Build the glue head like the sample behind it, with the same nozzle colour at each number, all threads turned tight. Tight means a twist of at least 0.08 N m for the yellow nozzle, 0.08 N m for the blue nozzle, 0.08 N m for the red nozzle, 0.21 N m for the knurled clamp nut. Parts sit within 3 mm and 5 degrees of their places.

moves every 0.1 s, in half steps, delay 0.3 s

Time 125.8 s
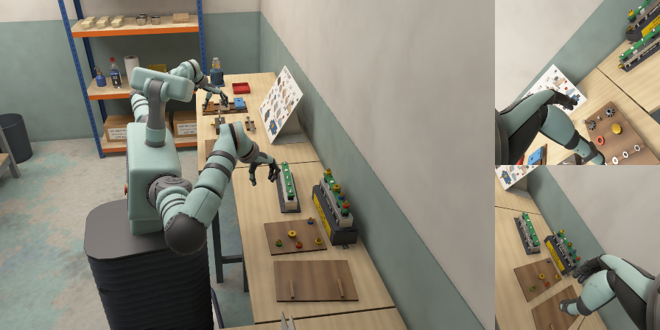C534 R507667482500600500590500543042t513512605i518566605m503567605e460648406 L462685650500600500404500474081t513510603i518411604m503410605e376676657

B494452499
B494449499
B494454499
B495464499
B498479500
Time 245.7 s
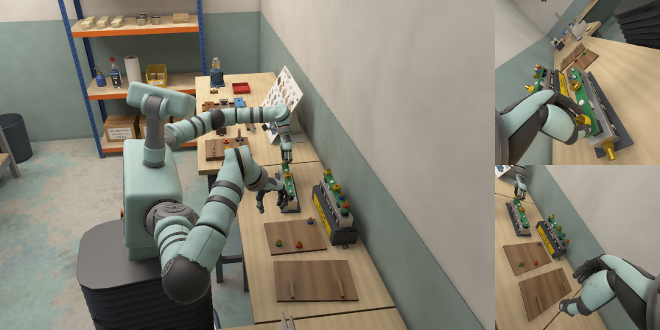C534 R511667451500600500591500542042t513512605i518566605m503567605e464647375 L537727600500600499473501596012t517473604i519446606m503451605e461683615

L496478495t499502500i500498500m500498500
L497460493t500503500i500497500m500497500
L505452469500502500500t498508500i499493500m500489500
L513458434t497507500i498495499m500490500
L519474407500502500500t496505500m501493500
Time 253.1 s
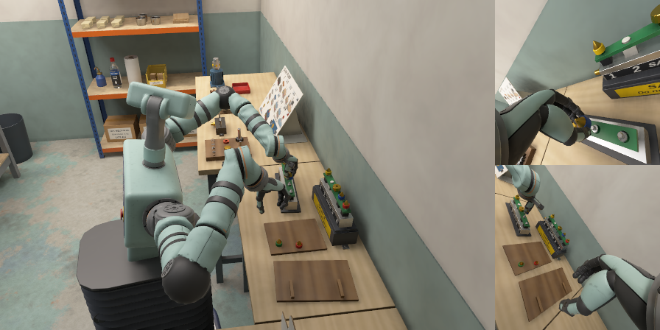C534 R511667451500600500591500542042t513512605i518566605m503567605e464647375 L538720561500600500437500423016t513475604i518445605m503448605e475650595

L496498502
hold
hold
L496504500
L496510500
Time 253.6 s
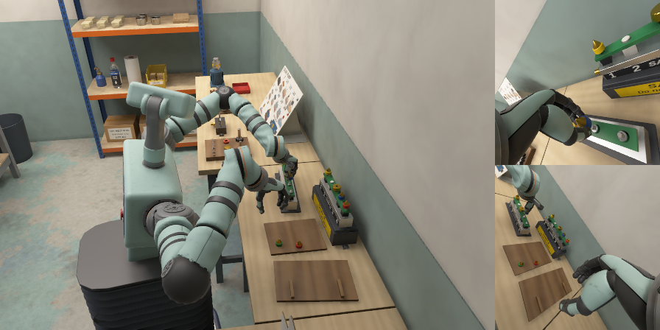C534 R511667451500600500591500542042t513512605i518566605m503567605e464647375 L538720561500600500437500423016t513476604i518446605m504449605e475650596

L498512501t500493499
L498510501
L498506501t500493498
L498502501
hold
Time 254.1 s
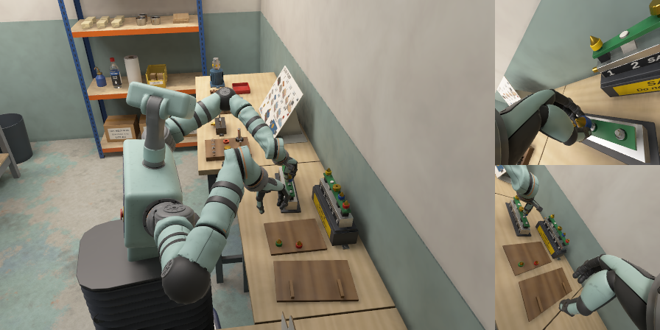C534 R511667451500600500591500542042t513512605i518566605m503567605e464647375 L538723561499600500437500423016t513475605i518446605m504449605e475652595

L496498502
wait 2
L498498501
L498500501
L498502501
hold
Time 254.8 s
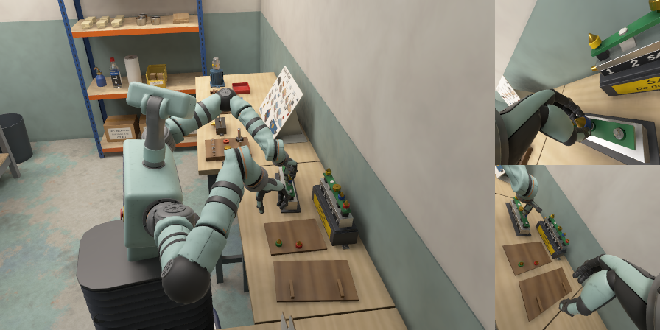C534 R511667451500600500591500542042t513512605i518566605m503567605e464647375 L537724561500600500437500423016t512475604i518446605m503448605e476653596

L497500499
hold
L496498500
L495498503
hold
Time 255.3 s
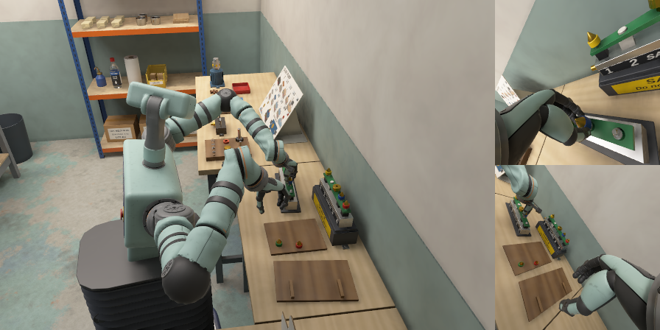C534 R511667451500600500591500542042t513512605i518566605m503567605e464647375 L538725561500600500437500423016t512475604i518446605m503448605e476653595

L497498504
L499498503
L501498502
L498500501
L498500501t503493498i499505498m500502499
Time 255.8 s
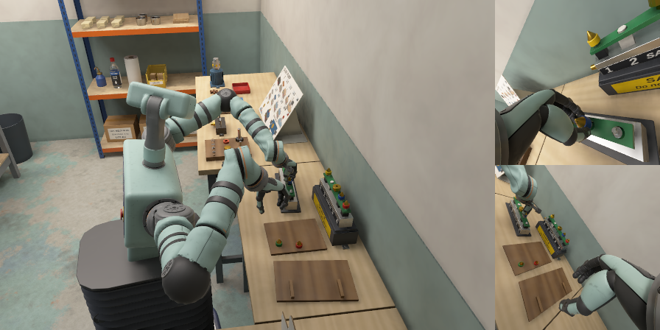C534 R511667451500600500591500542042t513512605i518566605m503567605e464647375 L537725561500600500437500423016t512475604i518446605m503448605e476653596

Li499506498
Lt503492498
Li500505499m500501500
hold
hold
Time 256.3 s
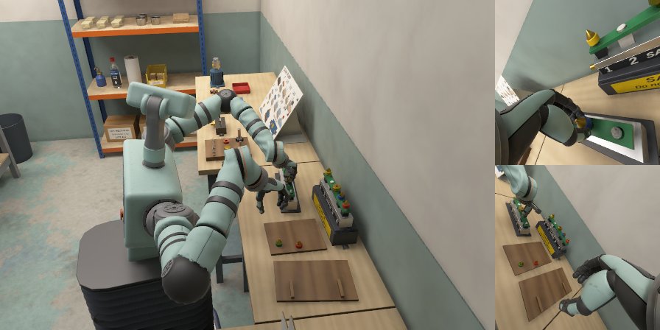C534 R511667451500600500591500542042t513512605i518566605m503567605e464647375 L538725561499600500437500423015t512476604i517447605m503449605e476654595

L498500501
L498502501500508500500
L498502501500542500500t502491498
L498502501500580500500
L498502501499598498500i500506498e451530569
L498500501497600499500
L498500501498600501500
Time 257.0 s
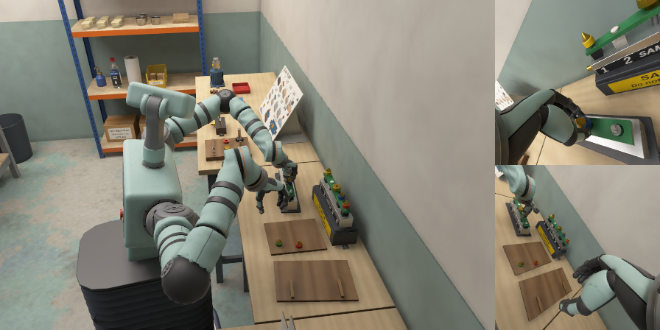C534 R511667450500600500591500542042t513512605i518566605m503567605e464647375 L538726561500600500427500432015t513476604i518446605m503450605e474655599

L497500499500602500500
L497500499499600498500
L498500501497598499500
L498500501497598499500
L498500501497600499500
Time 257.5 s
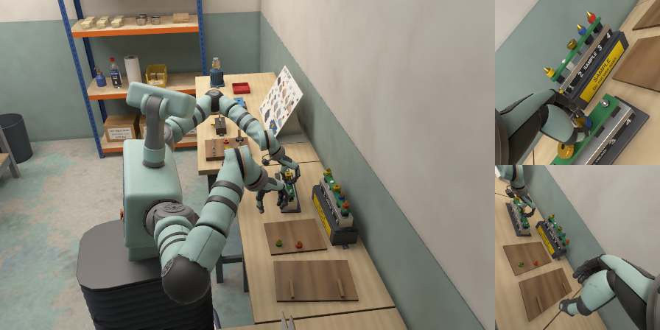C534 R511667451500600500591500542042t513512605i518566605m503567605e464648375 L538726562499600501402499519015t513475604i518446605m503449605e462662614

L497500499498600501500
L497500499498602501500
L497500499497602499500
L496498497499602498500e564544424
L495498498500602500500e567548407
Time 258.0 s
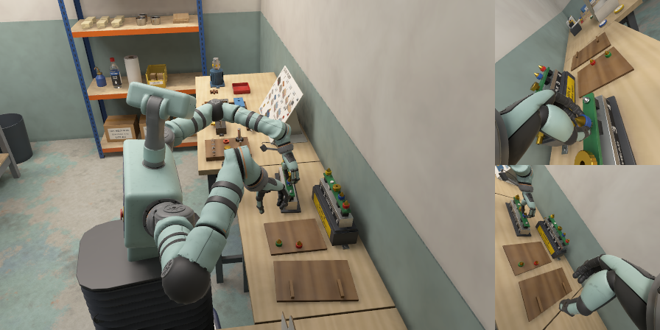C534 R511667451500600500591500542042t513512605i518566605m503567605e464648375 L538726562500600501456499590015t513474604i518445605m503449605e464674614

L496500500501596502500
L496500500500562500500
L496500500502524499500
L495500503
hold
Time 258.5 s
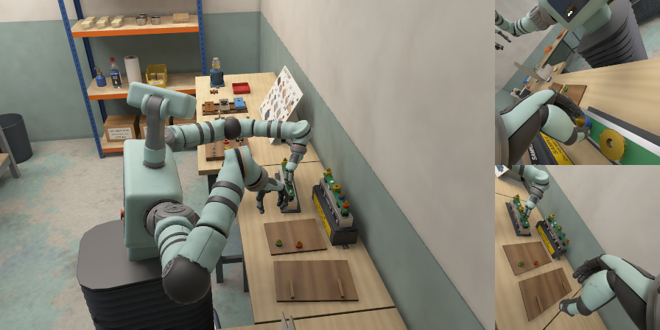C534 R511667451500600500591500542042t513512605i518566605m503567605e464648375 L538726561500600499547501588015t513474604i518445605m503449605e481683593

L496498502500500500500
hold
hold
hold
hold
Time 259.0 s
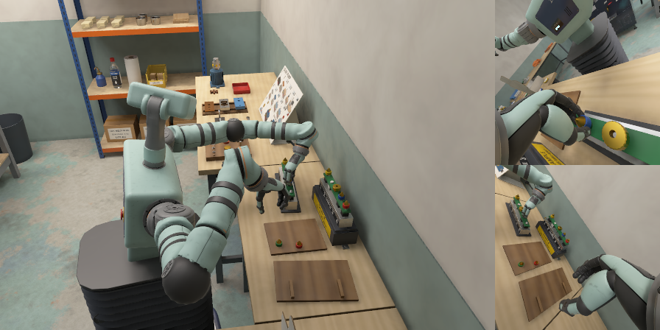C534 R511667450500600500591500542042t513512605i518566605m503567605e464648375 L538726561500600500556500583015t513475604i518446605m503449605e482683590

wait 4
L496498502500498500500t500496499i500504499
L496500502500490500500t500501500i500501500m500501500
L495500503500472500500i500499500m500499500e484522523
L495500504500452500500t500501500i500498500m500498500
L497498504500430500500t501502500i500497500m500497500
L496496502500412500500t501502500i500497500m500497500
L496496502499404498500t500504500i500496500m500493500
L496496502499404498500i500498500
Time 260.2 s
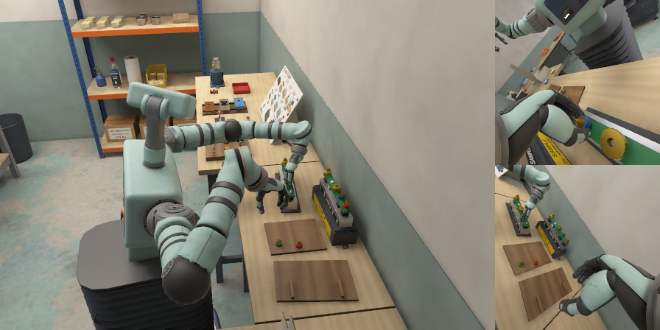C534 R511667450500600500591500542042t513512605i518566605m503567605e464648375 L538726561500600500538500593018t513477604i518444605m503448605e479686596

L498496501499404498500m500496500
L498496501499404498500
L497496499497406499500
L496496497497406499500
L497496499499406498500
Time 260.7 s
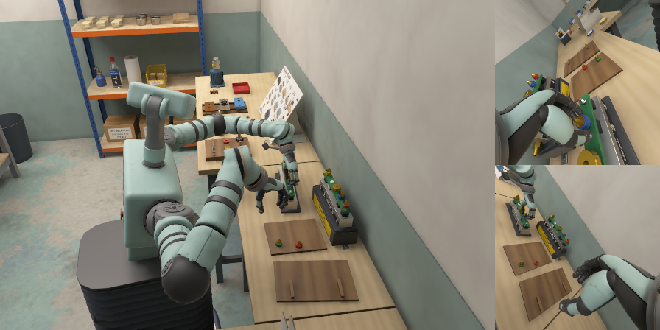C534 R511667451500600500591500542042t513512605i518566605m503567605e464648375 L538726562499600501453499588028t513481604i518440605m503440605e463687613

L498496501499406498500
L498496501500404500500
L500496500500406500500
L500496500502414499500
L497496499502424499500
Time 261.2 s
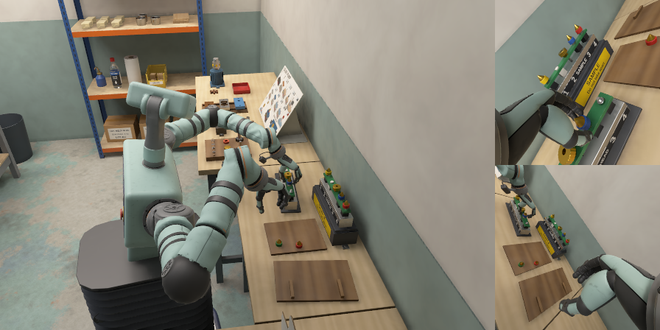C534 R511667451500600500591500542042t513512605i518566605m503567605e464648375 L537726561500600500402500518028t513481604i518440605m503440605e460680617

L497496499500440500500
L498496501500456500500
L498496501500474500500
L498498501500486500500
hold
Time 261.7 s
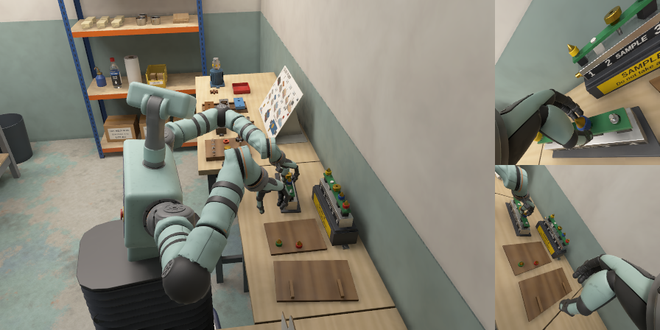C534 R511667451500600500591500542042t513512605i518566605m503567605e464648375 L538726561500600500415500447028t513481604i518440605m503440605e470675608

hold
hold
Lt500495500i500504500m500505500
hold
L496498502500502500500t500495500i500504500m500505500
Lt500501500i500504500m500504500
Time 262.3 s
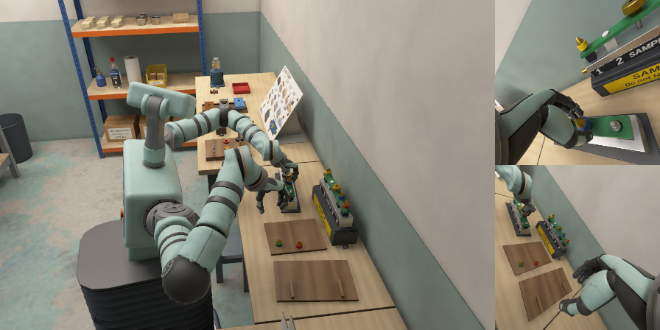C534 R511667451500600500591500542042t513512605i518566605m503567605e464648375 L538726561500600500423500436028t513481604i518441605m503440605e473674605

L498496501500502500500t500499500i500501500m500501500
L498496501500504500500t500494498i499503499m500501499
L498498501500512500500t500494499i499502499
L496498500500526500500t500494499i500503499m500501499
L496498502500556500500t500494499m500501500
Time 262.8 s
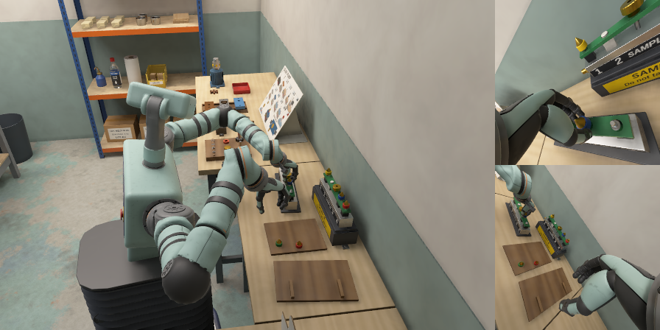C534 R511667451500600500591500542042t513512605i518566605m503567605e464648375 L538726561500600500422500437020t513478605i518445605m503446605e473674605

L496498502500586500500i500504499m500502500
L496498502500600500500t500493498i500505499
L496498502497604499500t500493498m500503499
L498498501497606499500t500492498i499507499
L498498501499604498500t499491498i499508498m501504499
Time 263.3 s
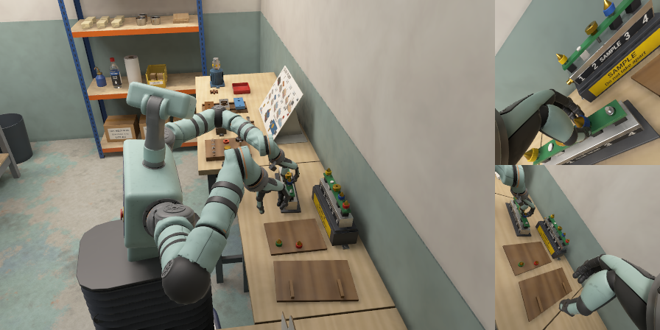C534 R511667451500600500591500542042t513512605i518566605m503567605e464648375 L537726561499600501401499483017t513475604i518445605m503446605e466678612

L498498501499602498500m501504498
L500498500498602501500
L500496500498604501500
L498496501498604501500m500504499
L498496501498604501500
